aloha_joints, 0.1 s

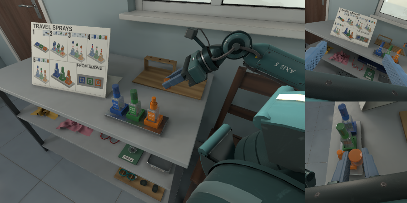R joints 111 114 -97 132 -76 57 -15, 367 -363 170, 65 40 -65, 53 -85 0, 24. L joints 5 34 54 134 -74 83 -16, 342 312 284, 71 -70 -7, -70 -71 3, 110. Torso joints 253. Base. Head -41 40. Camera 93 -56 431, 57 -50 -64, -66 -75 0
[0.091, 0.593, 0.935, 2.346, -1.283, 1.455, -0.275, 1.00, 1.946, 1.984, -1.697, 2.299, -1.331, 0.991, -0.267, 0.22, 0.253, 0.000, 0.000, 0.000, -0.721, 0.699]

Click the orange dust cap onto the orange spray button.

[0.091, 0.593, 0.935, 2.347, -1.283, 1.455, -0.275, 1.00, 1.952, 1.953, -1.689, 2.367, -1.322, 0.981, -0.224, 0.01, 0.253, 0.000, 0.000, 0.000, -0.720, 0.699]
